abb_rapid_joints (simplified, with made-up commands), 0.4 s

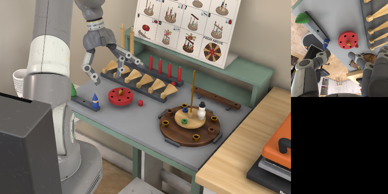R joints -22 49 -7 79 -31 80 44, 633 113 142, -18 -28 -94, 69 -72 8, 54, tips 0 -40 176, 30 121 160, 0 38 178, -30 124 157. Torso joints 791. Camera -658 -502 1095, 76 28 -59, 35 -94 2
MoveAbsJ [-21.5,48.6,-7.1,78.8,-30.9,80.4,44.3], v10, fine, tool0;
g_MoveTo 54.5;
Set_thumb [0.0,-40.0,175.7];
Set_index [30.3,121.2,160.1];
Set_middle [0.0,37.8,178.1];
Set_ring [-30.3,124.4,156.9];
Set_torso [790.8];

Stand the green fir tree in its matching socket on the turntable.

MoveAbsJ [-29.1,49.5,-3.6,79.2,-33.3,75.8,42.4], v300, fine, tool0;
g_MoveTo 55.4;
Set_thumb [0.0,-40.1,175.6];
Set_index [30.3,125.5,155.9];
Set_middle [0.0,38.2,178.1];
Set_ring [-30.3,124.4,156.8];
